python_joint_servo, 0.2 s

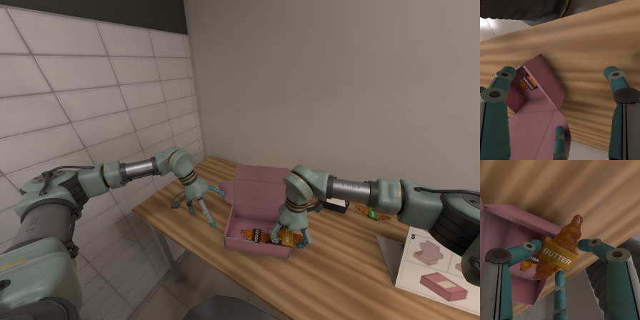R joints 92 11 -100 94 -118 96 46, 474 10 917, 0 0 -100, -99 -13 0, 65, tips 0 -41 146, 35 20 146, -35 20 146. L joints 77 67 -81 106 -106 85 114, 467 313 928, 8 -36 -93, -21 90 -37, 142, tips 0 82 147, 71 -41 147, -71 -41 146. Torso joints 369. Base. Camera 110 36 1426, 79 32 -53, 38 -93 0
right.servo_j([1.609, 0.196, -1.747, 1.641, -2.055, 1.681, 0.795])
right.gripper.move(0.065)
right.move_thumb(0.000, -0.041, 0.146)
right.move_index(0.035, 0.020, 0.146)
right.move_middle(-0.035, 0.020, 0.146)
left.servo_j([1.350, 1.178, -1.420, 1.842, -1.849, 1.483, 1.984])
left.gripper.move(0.142)
left.move_thumb(0.000, 0.082, 0.147)
left.move_index(0.071, -0.041, 0.147)
left.move_middle(-0.071, -0.041, 0.146)
torso.move(0.369)
base.move(0.000, 0.000, 0.000)

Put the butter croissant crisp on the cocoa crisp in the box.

right.servo_j([1.614, 0.003, -1.738, 1.425, -2.020, 1.688, 0.706])
right.gripper.move(0.050)
right.move_thumb(0.000, -0.036, 0.145)
right.move_index(0.031, 0.017, 0.145)
right.move_middle(-0.031, 0.017, 0.145)
left.move_thumb(0.000, 0.081, 0.147)
left.move_index(0.070, -0.041, 0.147)
left.move_middle(-0.070, -0.041, 0.146)
